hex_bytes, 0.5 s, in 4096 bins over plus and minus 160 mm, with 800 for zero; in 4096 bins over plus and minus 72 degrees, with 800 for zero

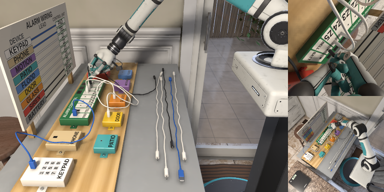R -253 447 989, -66 69 -30, -75 -63 22, 16, tips 0 32 88, 6 -3 144, -4 -9 127, -6 3 143, 17 4 104. Base. Camera 1377, -1 49 87, 100 1 0

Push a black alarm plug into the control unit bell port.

7F07CF83285E7B27FFDDC800800800800800800800800800800800800800800800800800800
